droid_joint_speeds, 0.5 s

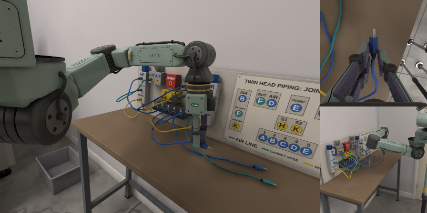R joints -39 105 75 124 -109 -86 -10, 571 -196 128, 3 -13 -99, -98 -22 0, 13. Torso joints 617. Base. Camera 166 -353 353, 76 58 -29, 63 -77 8

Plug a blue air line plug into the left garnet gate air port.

[-0.73, 0.03, -0.41, 0.17, -0.27, -0.21, -0.32, 1.00, 0.001, 0.000, 0.000, 0.000]
